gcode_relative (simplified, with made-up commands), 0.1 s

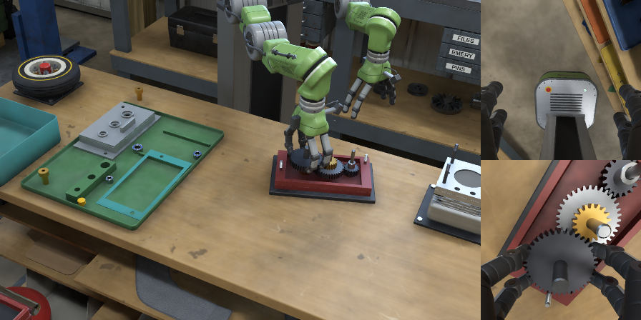R 537 -305 68, -1 1 -100, 100 -5 -1, 62, tips 18 -39 146, 18 39 146, -18 38 146, -18 -39 146. L 386 46 31, 0 0 -100, 0 -100 0, 126, tips 18 74 147, 18 -74 147, -18 -74 147, -18 74 147. Base. Camera 1491 -1130 984, -67 44 -60, 54 84 2

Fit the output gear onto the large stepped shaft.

T1 G91 G1 X0.0 Y0.0 Z0.0 A0.0 B0.0 C0.0 S47.7
T1 M100 (thumb) 0.0 -17.0 5.0
T1 M100 (index) -1.0 24.0 10.0
T1 M100 (middle) -1.0 24.0 11.0
T1 M100 (ring) -1.0 -24.0 10.0
